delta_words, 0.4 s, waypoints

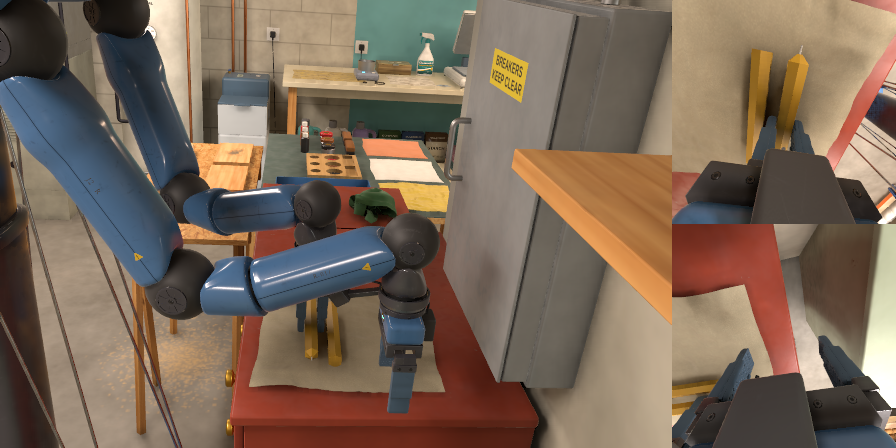R 118 555 718, 0 100 0, 5 0 -100, 94. L -7 581 901, 0 100 1, -100 0 -5, 24. Base. Camera 1530, 2 40 92, 100 -6 0

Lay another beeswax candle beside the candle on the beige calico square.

R right 0 L down 11 tipaway 0 close 5 B500500500
